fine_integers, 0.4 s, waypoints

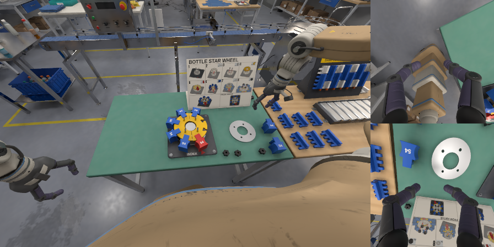R 390 -530 152, 0 1 -100, 8 100 1, 49, tips 0 -33 146, 0 32 146. L 289 345 153, 0 0 -100, 83 -56 0, 47, tips 0 32 146, 0 -32 146. Base. Head -17 54. Camera 87 -23 621, 55 -17 -82, -30 -95 0
38987,-53001,15160,1244,31389,84,4901,0,-3339,14562,0,3222,14620,28902,34504,15310,-27751,-14671,-40,4740,0,3230,14558,0,-3171,14608,0,0,0,-3014,9495

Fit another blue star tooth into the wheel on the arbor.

38958,-52946,15196,1244,31401,64,4901,0,-3329,14568,0,3270,14626,28867,34558,15297,-27758,-14676,-55,4750,0,3219,14558,0,-3173,14608,-104,102,-416,-2994,9495
